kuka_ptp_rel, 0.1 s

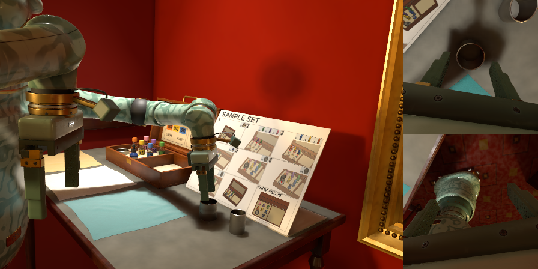R joints 119 57 -81 137 -109 123 -141, 352 -213 1009, 0 0 -100, 0 -100 0, 110. L joints 92 33 -77 88 -139 109 3, 598 166 876, 14 -4 -99, -27 -96 1, 64. Torso joints 225. Base. Camera 557 -681 1200, 2 98 -19, 100 -1 5

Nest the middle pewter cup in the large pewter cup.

L: PTP_REL {A1 -0.61, A2 -0.06, A3 -0.13, A4 -0.03, A5 -0.37, A6 -0.67, A7 0.34}
